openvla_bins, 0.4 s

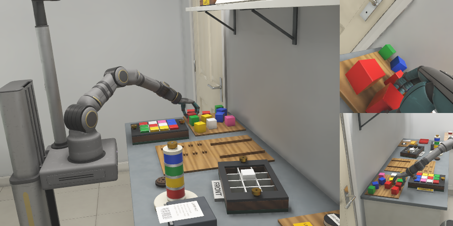R 115 9 1846, 30 90 32, 93 -35 12, 37, tips 13 13 105, 18 63 105, 3 63 105. Base. Camera 1493, -7 -96 -28

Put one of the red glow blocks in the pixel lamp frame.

128 124 127 128 128 128 70 128 128 128 128 128 128 128 128 128 128 128 128
